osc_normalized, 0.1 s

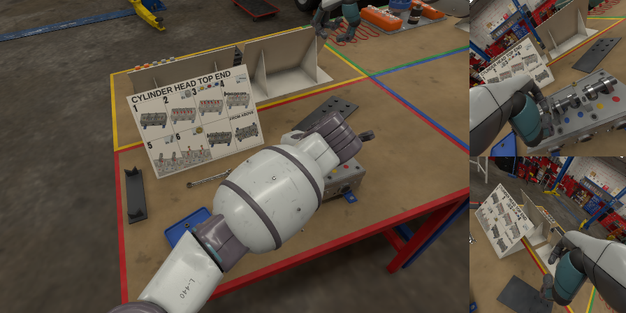R 797 -257 363, -1 0 -100, 98 20 -1, 13, tips 24 35 134, 26 82 135, 9 55 92. L 619 48 161, 0 0 -100, -98 20 0, 0, tips 24 -43 133, 27 -71 136, 9 -55 79. Base. Camera 303 428 752, 58 -35 -73, -59 -80 -9

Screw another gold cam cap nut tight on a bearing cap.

[0.000, 0.000, 0.000, 0.000, 0.000, 0.000, 0.78, 0.000, 0.000, 0.000, 0.000, 0.000, 0.000, 0.000, 0.000, 0.000, 0.001, 0.001, -0.006, 0.000, 0.000, 0.000, 1.00, 0.000, 0.000, 0.000, 0.000, 0.000, 0.000, 0.000, 0.000, 0.000, 0.000, 0.000, 0.000]
